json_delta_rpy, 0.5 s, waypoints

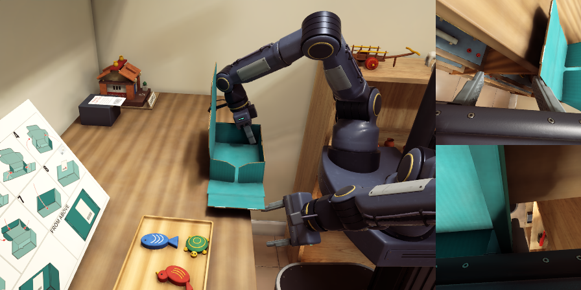R 382 -219 854, -41 4 -91, -10 -100 0, 9. L 386 169 824, 58 -48 -66, 12 -75 65, 72. Base. Camera 567 791 1393, -6 -87 -49, -100 4 5

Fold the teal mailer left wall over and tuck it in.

{"right": {"position": {"x": 0.2, "y": 0.2, "z": -0.9}, "rotation": {"roll": 0.0, "pitch": -0.1, "yaw": 0.6}, "grip": 0.00}, "left": {"position": {"x": -2.1, "y": -50.0, "z": 80.0}, "rotation": {"roll": 2.6, "pitch": 2.1, "yaw": -6.3}}, "base": {"forward": 0.1, "left": 0.1, "turn_left": 0.0}}
